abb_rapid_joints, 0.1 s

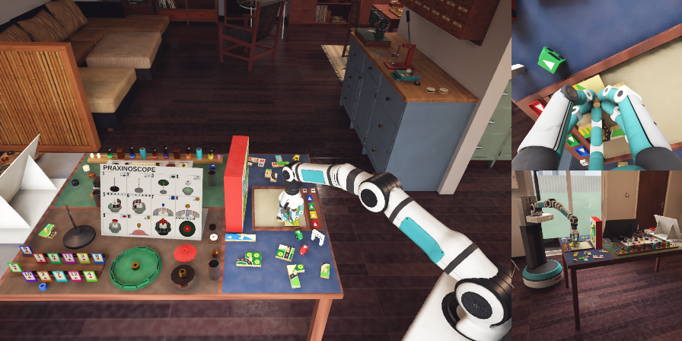R joints 12 72 47 -1 61 23, 767 -150 814, 0 -1 -100, 82 -57 0, 16, tips 0 -16 146, 15 -5 146, 10 13 146, -9 13 146, -15 -5 146. Torso joints 689. Base. Camera 156 749 1880, 54 -59 -60, -73 -68 2
MoveAbsJ [11.8,72.1,46.7,-0.8,61.3,23.5], vmax, fine, tool0;
g_MoveTo 15.7;
Set_thumb [0.0,-16.1,146.0];
Set_index [15.2,-5.0,146.0];
Set_middle [9.6,12.6,146.2];
Set_ring [-9.3,12.5,146.3];
Set_little [-15.0,-5.1,146.3];
Set_torso [689.2];
Set_base [0.0,0.0,0.0];

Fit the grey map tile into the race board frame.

MoveAbsJ [11.2,67.3,50.9,-0.8,61.9,23.6], vmax, fine, tool0;
g_MoveTo 21.7;
Set_thumb [0.0,-18.4,145.9];
Set_index [17.6,-5.7,145.9];
Set_middle [11.6,15.6,146.2];
Set_ring [-11.3,15.5,146.3];
Set_little [-18.0,-6.0,146.3];
Set_base [0.0,0.2,0.0];
